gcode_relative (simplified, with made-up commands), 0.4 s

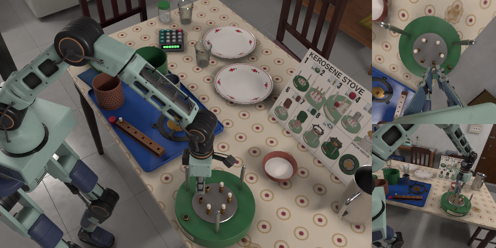R 587 82 925, 0 0 -100, 31 -95 0, 11. Base. Camera 803 -515 1958, -26 60 -76, 93 38 -2

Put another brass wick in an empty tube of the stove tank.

G91 G1 X0.0 Y-0.2 Z-17.3 A0.0 B0.0 C0.0 S6.3
